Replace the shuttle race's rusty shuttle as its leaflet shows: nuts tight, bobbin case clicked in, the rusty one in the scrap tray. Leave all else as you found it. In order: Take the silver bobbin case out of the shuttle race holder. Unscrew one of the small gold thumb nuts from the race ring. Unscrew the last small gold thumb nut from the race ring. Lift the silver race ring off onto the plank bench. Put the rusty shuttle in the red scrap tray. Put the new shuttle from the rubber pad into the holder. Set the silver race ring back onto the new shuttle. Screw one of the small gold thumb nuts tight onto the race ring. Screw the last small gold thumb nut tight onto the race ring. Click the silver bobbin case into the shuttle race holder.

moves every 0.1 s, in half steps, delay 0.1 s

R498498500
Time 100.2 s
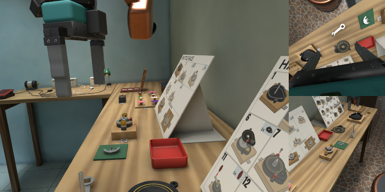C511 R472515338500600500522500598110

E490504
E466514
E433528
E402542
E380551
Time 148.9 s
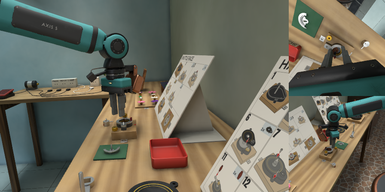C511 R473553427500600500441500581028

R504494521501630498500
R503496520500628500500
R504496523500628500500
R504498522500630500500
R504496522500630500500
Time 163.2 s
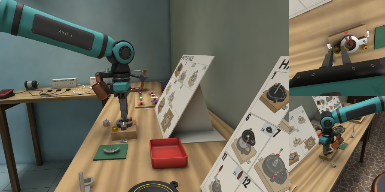C511 R477558439500600500481500402025

R498498498500636500500
R497498499500640500500
R497496499500640500500
R499496499501640499500
R498496499501642498500
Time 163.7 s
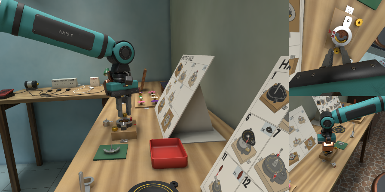C511 R477558439500600500408500460025

R498498499501642498500
R498498500500642500500
R498498498502642500500
R498496498502642500500
R497496497500640500500
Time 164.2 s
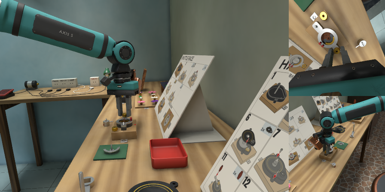C511 R477558439500600500417500556025

R497496499500640500500
R499498499500640500500
R498498499500642500500
R498498499500642500500
R498496500500642500500
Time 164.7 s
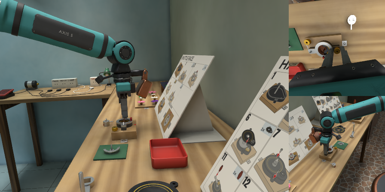C511 R477558439500600500502500600025

R498496498500642500500
R498496498500642500500
R497498499500640500500
R497498500500640500500
R499498499500640500500
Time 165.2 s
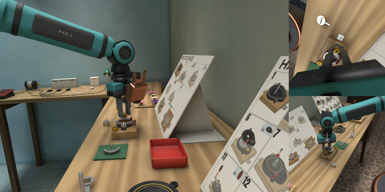C511 R477558439500600501585500552025

R498496499500642500500
R498496499500642500500
R498496500500634502500
R498498498500596502500
R498498499500554500500
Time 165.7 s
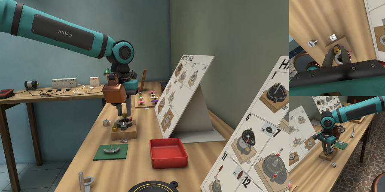C511 R477558439500600500593500462025

hold
R497496499500506500475
hold
hold
hold
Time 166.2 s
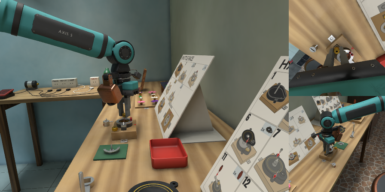C511 R477558439500600500589500454018

R497498499500492500500
R497498499500456500500
R497496499500414500500
R497496499500380500500
R498496499500366500500
R498496498500360500500
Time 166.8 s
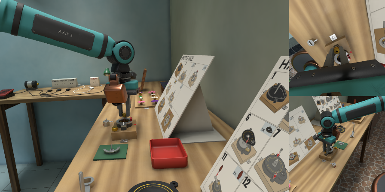C511 R477558439500600500600500499018

R498496500500360500500
R496496499500358500500
R496496498500358500500
R496496499500358500500
R496496498500358500500
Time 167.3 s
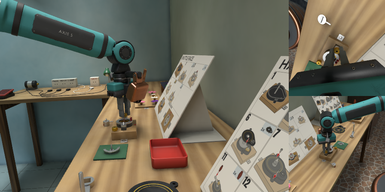C511 R477558439500600500555500584018

R497496499500358500500
R498496499500360500500
R496496498500360500500
R496496498500360500500
R496496499500358500500
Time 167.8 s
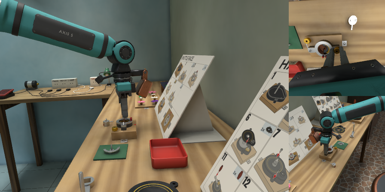C511 R477558439500600500460500591018

R497496498500358500500
R497496497500358500500
R496496498500358500500
R496496497500358500500
R498496499500358500500
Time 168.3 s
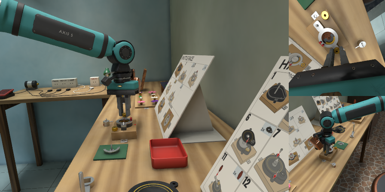C511 R477558439500600500401500515018

R498496498500360500500
R496496497500360500500
R497496497500360500500
R497496498500358500500
R497496497500358500500
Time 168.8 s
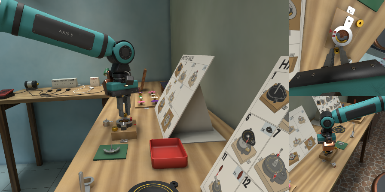C511 R477558439500600500434500425018

R499496498500366500500
R497496499500402500500
hold
hold
hold
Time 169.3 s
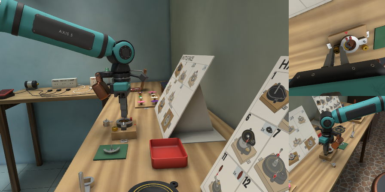C511 R477558439500600500499500400018

hold
hold
R498498498500500500510
R498498498500500500507
hold
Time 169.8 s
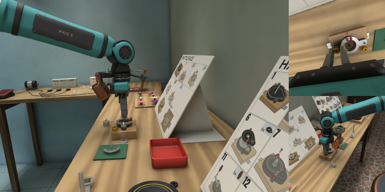C511 R477558439500600500501500400025

hold
R498496498500524500500
R498496498500566500500
R498496498500606500500
R498498498500628500500
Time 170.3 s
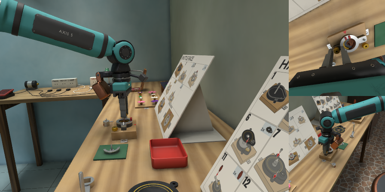C511 R477558439500600500472500404025

R498498499502638499500
R497498499502640499500
R497496500502642499500
R498496499500640500500
R498496499500640500500
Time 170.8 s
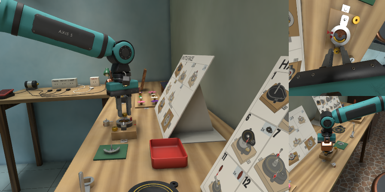C511 R477558439500600500405500470025

R498498499500640500500
R498498500500642500500
R498498498500642498500
R498496499499642498500
R497496499500642500500
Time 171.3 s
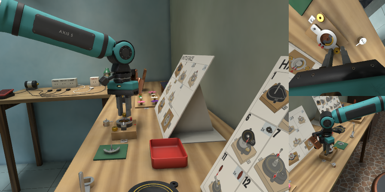C511 R477558439500600500423500564025

R497496500500642500500
R498498499500642500500
R498498499500640500500
R499498498501640498500
R498496498500640498500
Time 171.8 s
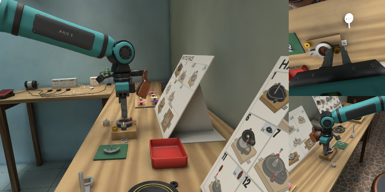C511 R477558439500600500512500599025

R498496498500642500500
R497496499500642500500
R497498499500642500500
R497498500500642500500
R498498499500642500500
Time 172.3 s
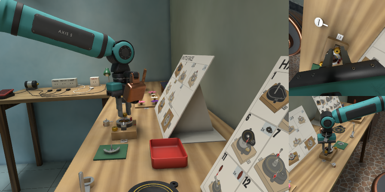C511 R477558439500600500590500543025

R498496499500640500500
R498496500500640500500
R498496500500616500500
R498498498500576500500
hold
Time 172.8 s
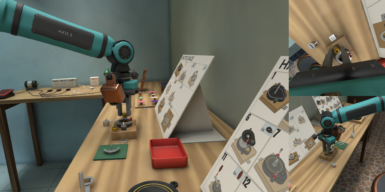C511 R477558439501600500591499459025

hold
R499496498500502500475
hold
R497496499
hold
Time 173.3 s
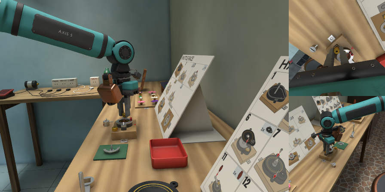C511 R477558439500600500589500454018

R497496499500476500500
R497496499500434500500
R497496499500394500500
R497496499500372500500
R498496498500362500500
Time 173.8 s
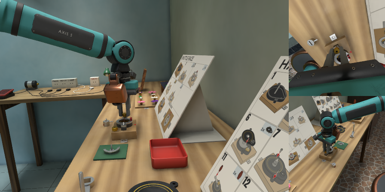C511 R477558439500600500600500499018

R498496500500360500500
R496496499500360500500
R496496498500360500500
R496496499500358500500
R496496499500358500500
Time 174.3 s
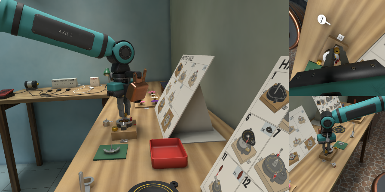C511 R477558439500600500555500583018

R497496499500358500500
R497496499500358500500
R496496499500358500500
R496496498500358500500
R496496499500360500500
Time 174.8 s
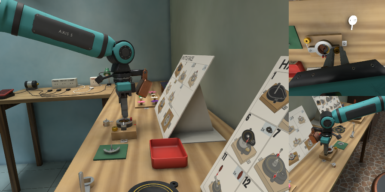C511 R477558439500600500459500591018

R496496498500360500500
R497496498500358500500
R497496497500358500500
R496496498499358498500
R497496497499360498500
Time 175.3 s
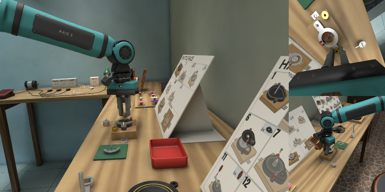C511 R477558439500600501401500515018

R498496498500360500500
R496496498498358500500
R497496497498358500500
R496496498498358499500
R497496498500358500500
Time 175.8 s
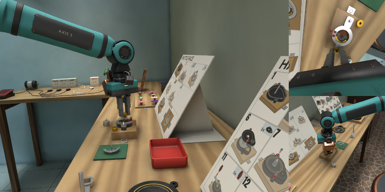C511 R477558439500600500434501425018

R497496497500358500500
R499496498500382500500
R497496499500426500500
R498496498
hold
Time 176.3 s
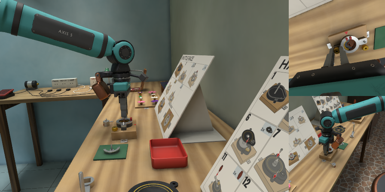C511 R477558439500600500499500400018

hold
hold
R498496498500500500510
R498496498500500500507
hold
hold
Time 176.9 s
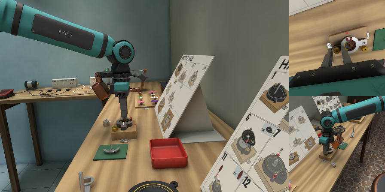C511 R477558439500600500500500400025

R498498500500506500500
R498498500500544500500
R498498498500586500500
R498498498500620500500
R498496498500634500500
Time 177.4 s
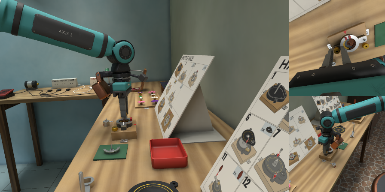C511 R477558439500600500473500404025

R497496499500640500500
R497496499500642500500
R499498499500642500500
R498498499500642500500
R498498499501640498500
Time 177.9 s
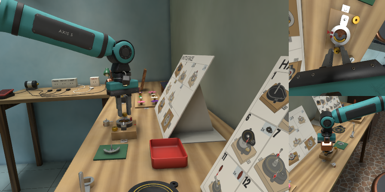C511 R477558439500600500405500470025

R498496498500640498500
R498496498500640498500
R498496498500642500500
R497498499500642500500
R497498499500642500500
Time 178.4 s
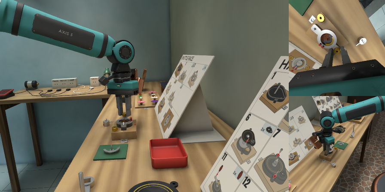C511 R477558439500600500423500564025

R497498500501642499500
R498498499501642498500
R498496499500640500500
R498496498500640500500
R498496498500640500500
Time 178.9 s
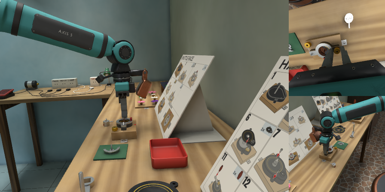C511 R477558439500600500512500599025

R498498498500642500500
R497498499500642500500
R497498500500642500500
R499496499500642500500
R498496499500642500500
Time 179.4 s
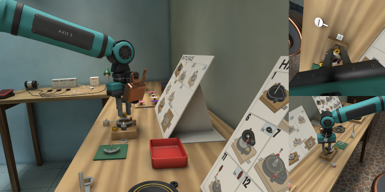C511 R477558439500600500590500543025

R498496499500640500500
R498498500500634500500
R498498498500596500500
R498498499500554500500
hold
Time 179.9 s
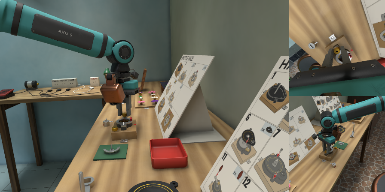C511 R477558439501600500591500458025

R497496499500506500475
hold
hold
hold
R497496499500492500500
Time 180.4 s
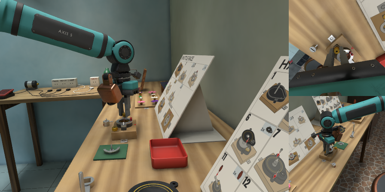C511 R477558439500600500589500454018

R497496499500456500500
R497496499500414500500
R497496499500380500500
R498496499500366500500
R498496498500360500500
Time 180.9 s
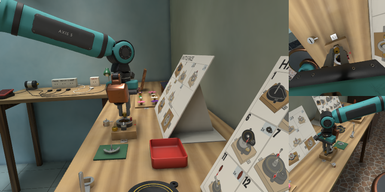C511 R477558439500600500600500509018

R498496500500358500500
R496494499500358500500
R496494498500358500500
R496494499500358500500
R496494498500358500500
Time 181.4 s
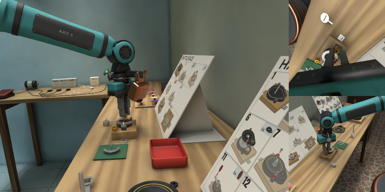C511 R477558439500600500547500588018

R497494499500358500500
R498494499500358500500
R496494498500358500500
R496494498500358500500
R496494499500358500500
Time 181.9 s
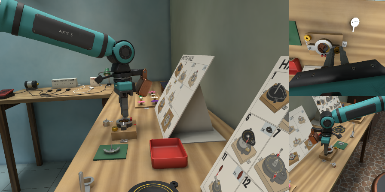C511 R477558439500600500451500587018

R497494498500358500500
R497494497500358500500
R496492498500358500500
R496492497500358500500
R498492499500360500500
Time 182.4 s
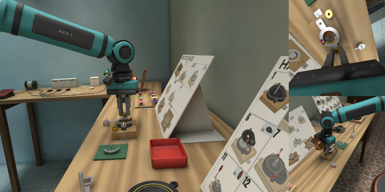C511 R477558439500600500400500505018

R498492498500360500500
R496492497500360500500
R497492497500358500500
R497492498500358500500
R497492497499358499500
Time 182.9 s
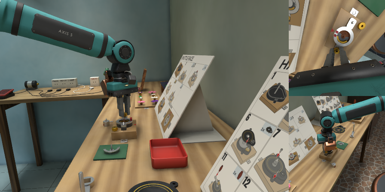C511 R477557439500600501442501419018

R499496498499366498500
R499498498498404501500
R498498499500446500500
hold
hold
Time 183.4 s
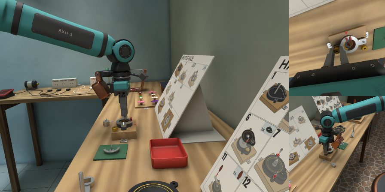C511 R477557439500600500500500400018

R498496500500498500500
hold
hold
R498490498
R496484498
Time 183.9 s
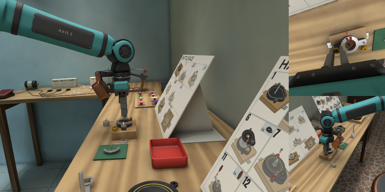C511 R477557439500600500501500400018

R486480500
R474482504500498500500
R460494506500496500500
R456508508500494500500
R464522505
